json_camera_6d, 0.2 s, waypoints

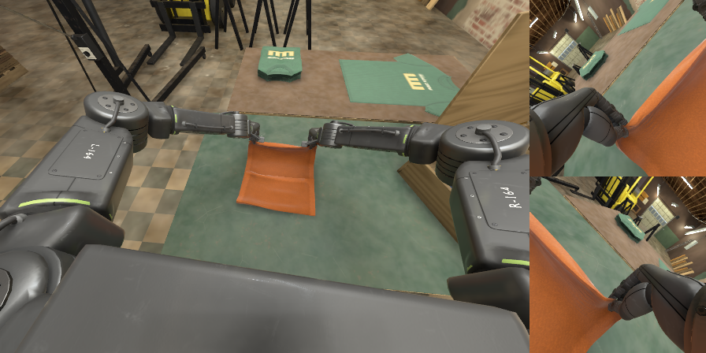R 190 -129 735, 0 45 89, -3 -89 45, 0, tips 12 31 104, 18 42 105, 3 41 105, -11 38 102, -23 40 92. L -40 -156 752, 3 46 89, -31 85 -43, 1, tips 12 -27 104, 18 -40 105, 3 -41 106, -11 -38 102, -23 -40 92. Base. Head 8 58. Camera 638, 0 -53 -85
{"right": {"position": [0.190, -0.129, 0.735], "rotation": [-0.999, 0.029, -0.014, -0.032, -0.892, 0.452], "gripper": 0.000, "thumb": [0.012, 0.031, 0.104], "index": [0.018, 0.042, 0.105], "middle": [0.003, 0.041, 0.105], "ring": [-0.011, 0.038, 0.102], "little": [-0.023, 0.040, 0.092]}, "left": {"position": [-0.040, -0.156, 0.752], "rotation": [0.951, 0.260, -0.165, -0.306, 0.851, -0.428], "gripper": 0.001, "thumb": [0.012, -0.027, 0.104], "index": [0.018, -0.040, 0.105], "middle": [0.003, -0.041, 0.106], "ring": [-0.011, -0.038, 0.102], "little": [-0.023, -0.040, 0.092]}, "base": [0.000, 0.000, 0.000], "head": [0.139, 1.011]}

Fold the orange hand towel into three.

{"right": {"position": [0.187, -0.119, 0.709], "rotation": [-0.999, 0.029, -0.013, -0.032, -0.910, 0.413], "gripper": 0.000, "thumb": [0.020, 0.074, 0.073], "index": [0.015, 0.016, 0.090], "middle": [0.005, 0.028, 0.097], "ring": [-0.011, 0.039, 0.102], "little": [-0.023, 0.041, 0.092]}, "left": {"position": [-0.043, -0.147, 0.727], "rotation": [0.951, 0.261, -0.163, -0.305, 0.866, -0.396], "gripper": 0.000, "thumb": [0.020, -0.072, 0.074], "index": [0.014, -0.015, 0.089], "middle": [0.005, -0.025, 0.096], "ring": [-0.011, -0.038, 0.102], "little": [-0.023, -0.041, 0.092]}, "base": [0.000, 0.000, 0.000], "head": [0.138, 1.011]}
